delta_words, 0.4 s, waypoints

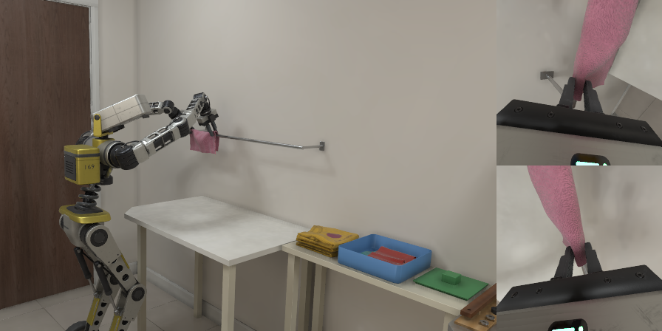R -183 215 2444, 34 88 33, 64 -47 61, 22. L -327 217 2586, 56 64 53, -46 77 -44, 18. Base. Camera 649, 1 16 99, 100 -4 0

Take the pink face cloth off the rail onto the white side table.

R left 2 up 2 near 2 tipaway 0 close 1 L left 2 up 1 near 2 tipaway 0 close 5 B499500500
